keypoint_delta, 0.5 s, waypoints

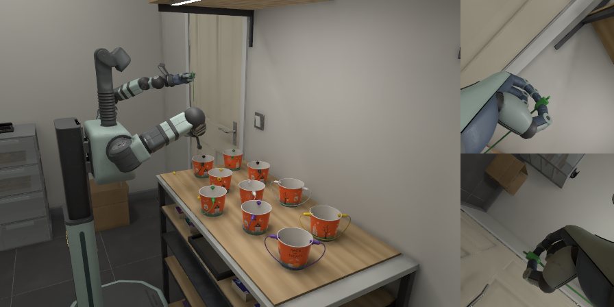R -182 494 1778, 37 33 87, -93 8 37, 1, tips 15 28 90, 16 46 91, 6 37 53, -9 36 47. L -183 175 1767, 73 -18 -66, -66 2 -75, 1, tips 16 -28 90, 17 -47 92, 5 -38 52, -9 -37 46. Base. Camera 677, 1 32 95, 100 -2 0

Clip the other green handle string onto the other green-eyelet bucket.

R500501504496502501504501497t501511495i502491494m500500500r500500500 L500502505504500504498500497t500490495i501511493m500501501r500500500 B500500500
